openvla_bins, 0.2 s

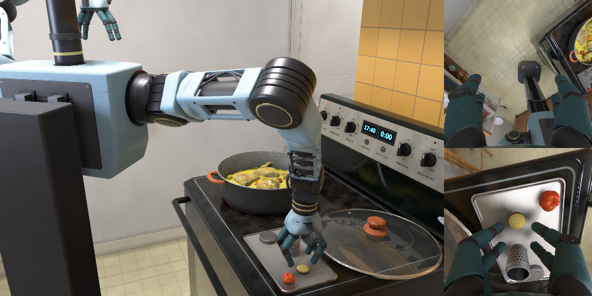R 195 269 961, 0 92 38, -99 7 -16, 42, tips 19 -29 131, 19 29 131, -19 29 131, -19 -29 131. L -408 -367 1262, 2 94 34, 94 10 -32, 112, tips 19 66 131, 19 -66 131, -19 -66 131, -19 66 131. Base. Camera 1535, -2 -94 -34

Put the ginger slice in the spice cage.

128 136 130 128 128 128 97 128 128 128 128 128 128 128 128 128 128 128 128 128 128 128 128 128 128 255 128 128 128 128 128 128 128 128 128 128 128 128 128 128 128
